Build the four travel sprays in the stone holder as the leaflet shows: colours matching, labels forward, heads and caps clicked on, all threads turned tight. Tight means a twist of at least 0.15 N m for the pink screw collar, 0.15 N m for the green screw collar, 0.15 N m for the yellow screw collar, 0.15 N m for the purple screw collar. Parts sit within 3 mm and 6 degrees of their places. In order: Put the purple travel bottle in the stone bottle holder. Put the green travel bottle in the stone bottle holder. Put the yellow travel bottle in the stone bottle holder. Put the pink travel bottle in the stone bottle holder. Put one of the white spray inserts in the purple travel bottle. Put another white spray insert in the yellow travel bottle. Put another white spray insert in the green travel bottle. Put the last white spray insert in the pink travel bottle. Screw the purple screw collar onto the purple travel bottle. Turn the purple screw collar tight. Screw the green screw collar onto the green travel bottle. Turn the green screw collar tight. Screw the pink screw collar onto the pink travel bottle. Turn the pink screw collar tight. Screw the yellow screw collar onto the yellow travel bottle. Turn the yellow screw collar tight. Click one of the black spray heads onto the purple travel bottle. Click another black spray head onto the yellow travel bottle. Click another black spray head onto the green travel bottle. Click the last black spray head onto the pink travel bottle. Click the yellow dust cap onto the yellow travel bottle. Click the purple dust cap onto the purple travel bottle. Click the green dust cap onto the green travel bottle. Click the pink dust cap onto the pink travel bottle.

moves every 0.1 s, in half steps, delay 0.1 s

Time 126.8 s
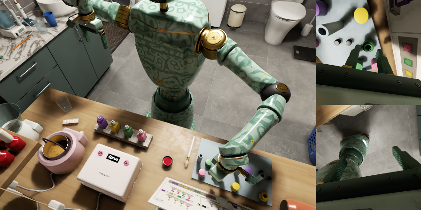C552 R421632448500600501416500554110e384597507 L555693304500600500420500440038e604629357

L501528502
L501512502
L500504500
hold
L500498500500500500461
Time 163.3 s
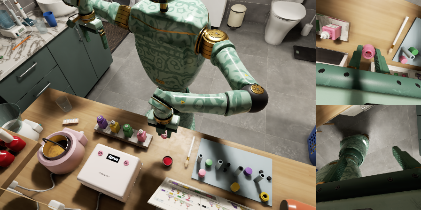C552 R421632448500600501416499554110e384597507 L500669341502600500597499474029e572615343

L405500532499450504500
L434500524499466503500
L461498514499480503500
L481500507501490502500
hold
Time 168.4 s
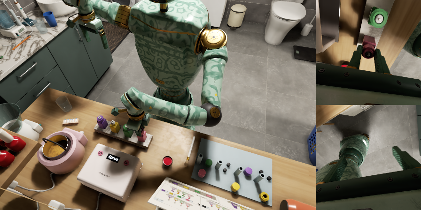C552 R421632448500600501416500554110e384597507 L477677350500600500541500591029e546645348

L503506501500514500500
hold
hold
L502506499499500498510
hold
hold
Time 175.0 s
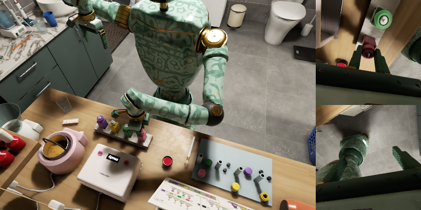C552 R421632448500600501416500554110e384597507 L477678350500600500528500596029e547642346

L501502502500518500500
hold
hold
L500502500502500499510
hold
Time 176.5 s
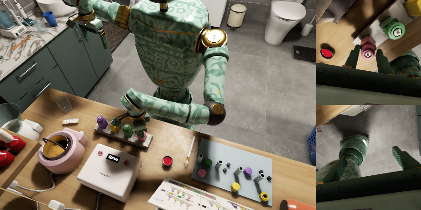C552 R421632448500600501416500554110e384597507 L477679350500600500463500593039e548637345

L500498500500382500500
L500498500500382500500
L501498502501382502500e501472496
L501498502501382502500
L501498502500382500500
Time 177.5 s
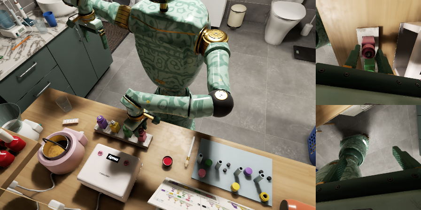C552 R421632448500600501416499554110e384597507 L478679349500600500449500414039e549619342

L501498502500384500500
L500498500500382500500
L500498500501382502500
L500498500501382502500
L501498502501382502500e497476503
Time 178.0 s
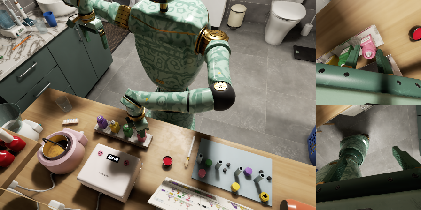C552 R421632448500600501416500554110e384597507 L477679350500600500563500422039e548609342

L501498502500382500500
L503498501500398500500
L500498500498426501500
L500500500500458500500
L500500500501482502500
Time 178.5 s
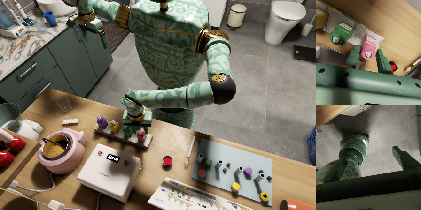C552 R421632448500600501416499554110e384597507 L477678350500600500600500500039e546603344

L500498500501496502479
hold
hold
hold
L503500501500512500500
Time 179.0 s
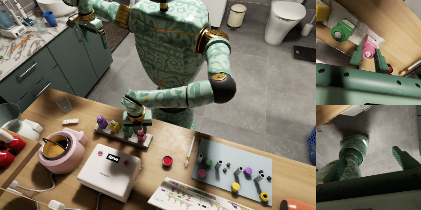C552 R421632448500600501416500554110e384597507 L477678350500600500600500504029e547603343

L503500501500530500500
L501500502499558498500
L501500502499590498500
L500502500499612498500
L502502499500618500500
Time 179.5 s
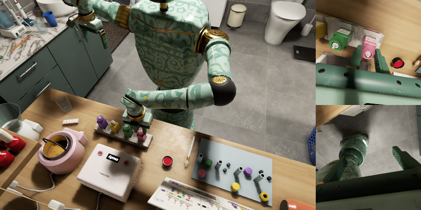C552 R421632448500600501416500554110e384597507 L477678350500600500588500452029e548609343

L502502499500618500500
L500502500499618498500
L500502500499618498500
L500502500499618498500
L500502500500618500500
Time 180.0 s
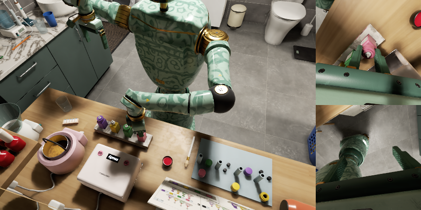C552 R421632448500600501416500554110e384597507 L477679350500600500507500400029e549615342

L500502500500618500500
L500502500498618501500
L500502500498618501500
L500502500500618500500
L500502500500618500500
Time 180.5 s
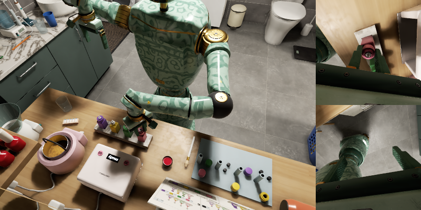C552 R421632448500600501416500554110e384597507 L478679350500600500414500449029e549623342

L501502502500618500500e499538504
L501502502500618500500
L499502503500618500500
L501502502500618500500
L501502502502618499500
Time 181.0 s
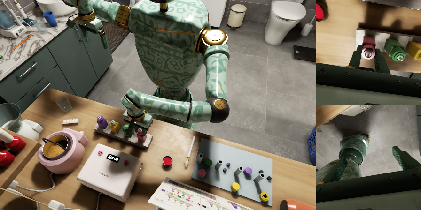C552 R421632448500600501416500554110e384597507 L478679349500600500416500554029e549632343

L501502502502618499500
L501502502502618499500e494540513
L501502502502618499500
L501502502502602499500
L501502502500574500500
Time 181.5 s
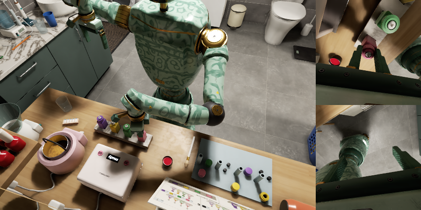C552 R421632448500600501416500554110e384597507 L477679349500600500520500598029e547642347

L501502502500544500500
L501502502502520499500
hold
hold
L501502504500498500510
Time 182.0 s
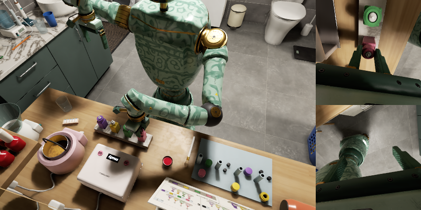C552 R421632448500600501416500554110e384597507 L477679349500600500547500588029e547644347

hold
hold
hold
L500498500500494500500
L500498500500472500500
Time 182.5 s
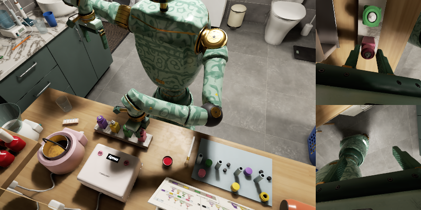C552 R421632448500600501416500554110e384597507 L478679350500600500546500589039e547644347

L500498500500442500500
L500498500500412500500e505480492
L502498499501392502500
L503498501501384502500
L500498500500382500500
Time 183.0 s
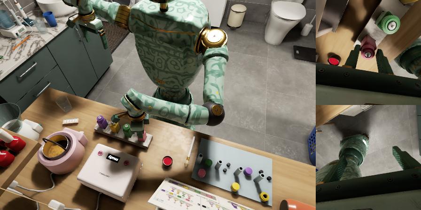C552 R421632448500600501416500554110e384597507 L478679349500600500476500597039e549637345

L500498500500384500500
L500498500498382501500
L501498502498382501500
L501498502501382502500e502476495
L500498500501382502500
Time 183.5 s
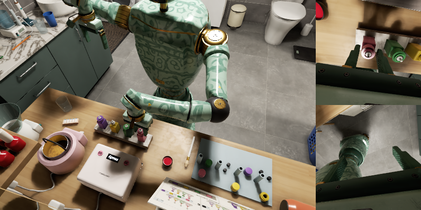C552 R421632448500600501416499554110e384597507 L477679350500600500405500532039e549630343

L500498500501382502500
L500498500500382500500
L503498501500382500500
L501498502500384500500
L501498502501384502500
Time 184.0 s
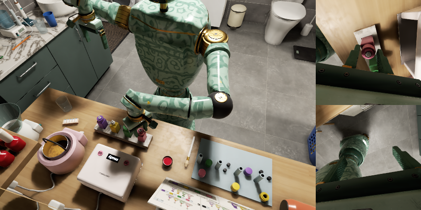C552 R421632448500600501416500554110e384597507 L478679350500600500437500422039e549620342

L500498500501382502500
L500498500500382500500
L500500500500382500500
L501500502500386500500
L501498502501402502500
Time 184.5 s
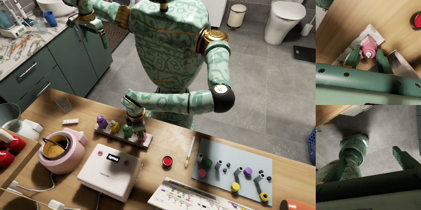C552 R421632448500600501416500554110e384597507 L477679350500600500541500409039e548612342

L500498500499426503500
L502498499500458500500
L503498501500486500479
hold
L500500500
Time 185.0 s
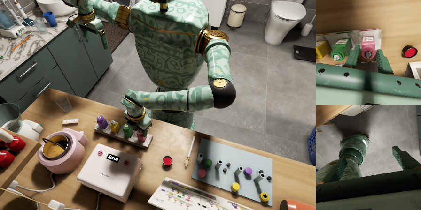C552 R421632448500600501416500554110e384597507 L478679350500600500578500437028e548609342

hold
L500500500500504500500
L500500500500520500500
L500500500500542500500
L500502500500574500500
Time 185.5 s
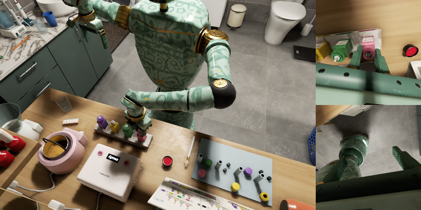C552 R421632448500600501416500554110e384597507 L478679350500600500570500429028e548610342

L500502500500602500500
L501502502500616500500
L501502502499618498500
L501502502499618498500
L500502500500618500500
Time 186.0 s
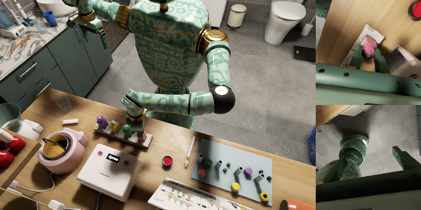C552 R421632448500600501416500554110e384597507 L478679350500600500491500400028e549616342

L500502500500618500500e503540501
L501502502500618500500
L501502502499618498500
L501502502499618498500
L501502502500618500500
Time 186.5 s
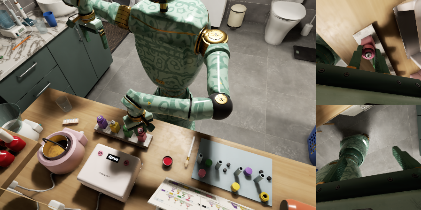C552 R421632448500600501416500554110e384597507 L478679350500600500407500464028e549625342

L501502502502618499500
L501502502501618497500
L501502502499620498500
L501502502500620500500e497540510
L503502501502614499500
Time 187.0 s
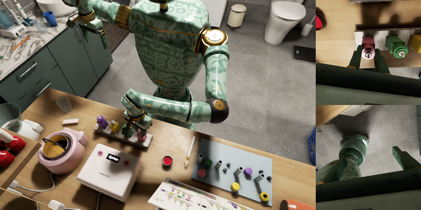C552 R421632448500600501416500554110e384597507 L477679350500600500434500575028e549635344

L501502502502590499500
L501502502500562500500
L501502502500532500500
L501502502500512500500
hold
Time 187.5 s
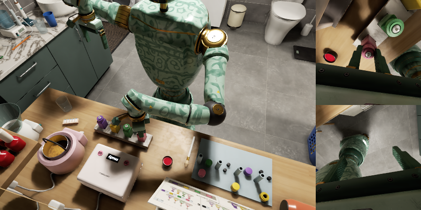C552 R421632448500600501416500554110e384597507 L478679349500600500486500599029e548639345

hold
L501502502500502500510
hold
hold
hold
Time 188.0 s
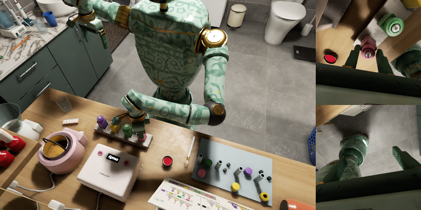C552 R421632448500600501416500554110e384597507 L478680350500600500487500599039e548639345

L501488502
L500472500
L500458500
L501452502
L506460498500496500500
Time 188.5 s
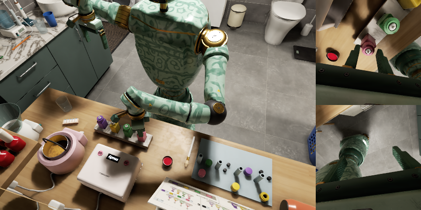C552 R421632448500600501416500554110e384597507 L478675350500600500487500599039e548635344

L514480493500492500500
L532496484500482500500
L554500474500470500500
L579498461500454500500
L599498449500442500500
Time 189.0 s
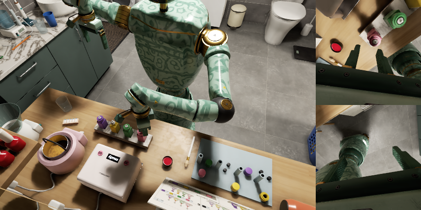C552 R421632448500600501416500554110e384597507 L486670345500600500470500595039e560629342

L609500443500434500500
L613500442500428500500
L615500441502426499500
L616498443502426499500
L616498443499428498500
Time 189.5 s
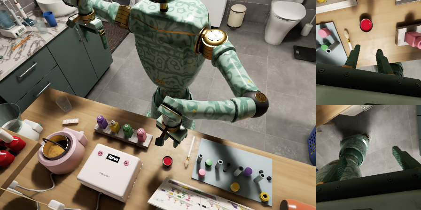C552 R421632448500600501416500554110e384597507 L516670329499600500418499557039e588625348

L615500441499428498500
L613500442500428500500
L613498442500428500500
L616498443499426498500
L614500444499426498500
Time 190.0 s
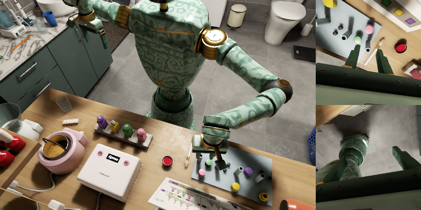C552 R421632448500600501416500554110e384597507 L544670315499600500400499499039e603622356

L613500442499428498500
L613498442499428498500
L614498444499428498500
L612500444497430499500
L604510447497436499500
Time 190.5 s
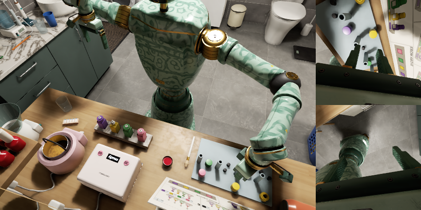C552 R421632448500600501416500554110e384597507 L574669299500600501424500435039e610620361

L589524453499446498500
L568532465499460498500
L543534478497476499500
L523526487497488499500
hold
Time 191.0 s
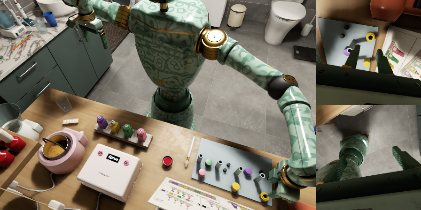C552 R421632448500600501416500554110e384597507 L596676288500600500460500408039e608622359

L499502498
L498500501500500500500
hold
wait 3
L497498499
hold
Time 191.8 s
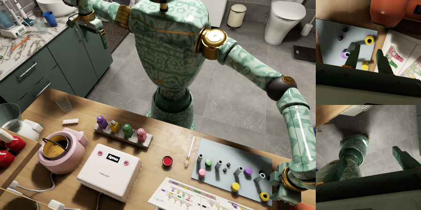C552 R421632448500600501416499554110e384597507 L597677287500600500462500408039e607622359

hold
hold
L500510500
L501522496
L501540496
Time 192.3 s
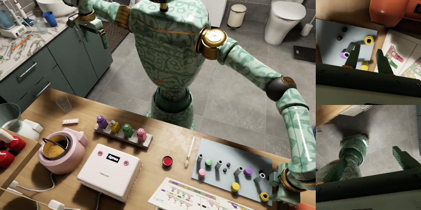C552 R421632448500600501416500554110e384597507 L597680286500600500462500408039e606623358

L500556500
L501564502
L501562502
L500548500
L500528500
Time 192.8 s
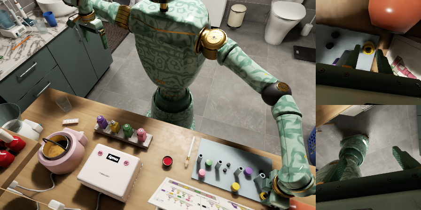C552 R421632448500600501416500554110e384597507 L597695286500600500462500408039e604628357

L500512500
hold
hold
L501498502500500500461
hold
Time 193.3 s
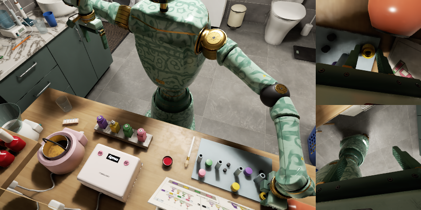C552 R421632448500600501416500554110e384597507 L597697286500600500462500408028e604629357

hold
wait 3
L500482500
L500460500
L498430501
L493408505500498500500
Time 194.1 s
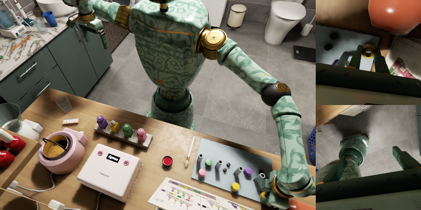C552 R421632448500600501416499554110e384597507 L597691286500600500462500408028e605626358

L477402513500494500500
L457410522500488500500
L431438533502482499500
L409466544503474501500e509482507
L393486550501466502500
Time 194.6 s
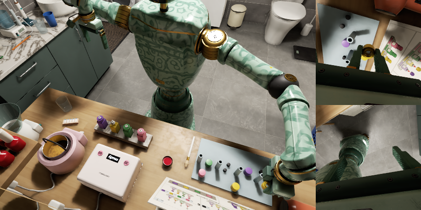C552 R421632448500600501416499554110e384597507 L588670291500600499470499405028e609621360

L386494554501460502500
L384500557503456501500
L383500558503450501500
L380500556501448502500
L383502558501448502500
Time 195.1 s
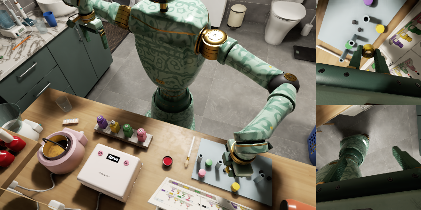C552 R421632448500600501416499554110e384597507 L555668306501600499512499401028e605620357

L383500558501448502500
L383500558501450502500
L382500556501450502500
L382500556501450502500
L383500558501448502500
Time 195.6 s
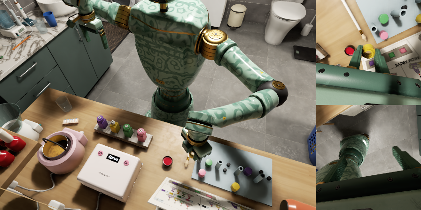C552 R421632448500600501416499554110e384597507 L524669322501600500557499418028e588619347

L384500557501448502500
L386498556501450502500
L384498557499450503500
L384498557499448503500
L384500557501448502500
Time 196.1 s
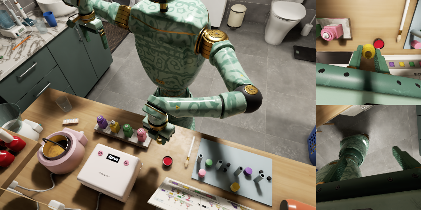C552 R421632448500600501416499554110e384597507 L496669335501600500586499449028e567615342

L384498557501450504500
L384498557499452504500
L386498556499456503500
L388498554499462503500
L401498549499470503500
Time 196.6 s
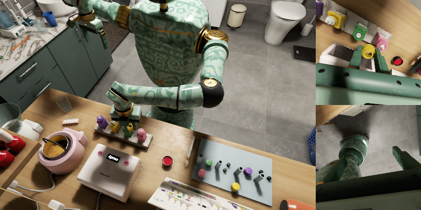C552 R421632448500600501416499554110e384597507 L462669352501600500600499496028e530608347

L417500541501478502500
L442500528501484502500
L466500517499490503500
L486498507
L496498501
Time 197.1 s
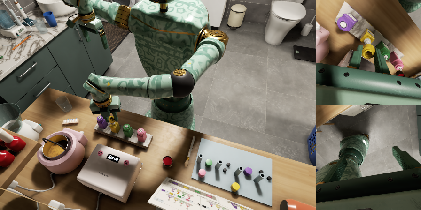C552 R421632448500600501416499554110e384597507 L445669360501600500599499512028e517608354

hold
hold
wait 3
L503500501
hold
hold
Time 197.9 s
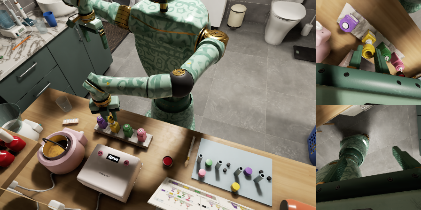C552 R421632448500600501416500554110e384597507 L445669360500600500599500512028e517608354

L502498499
hold
L501502502
L500512506
L498518507
L498520507
L499520504
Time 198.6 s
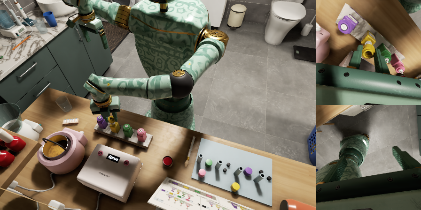C552 R421632448500600501416500554110e384597507 L445671361500600500599500512028e516609354

L501516502
L501510502
L501508502
L501506502
L502504499
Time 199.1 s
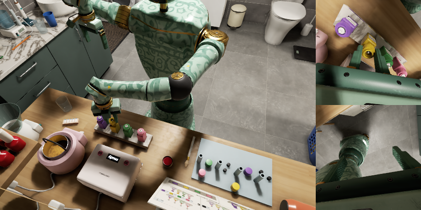C552 R421632448500600501416500554110e384597507 L445675362500600500599500512028e516611354

L502502499
L500504500
hold
hold
hold
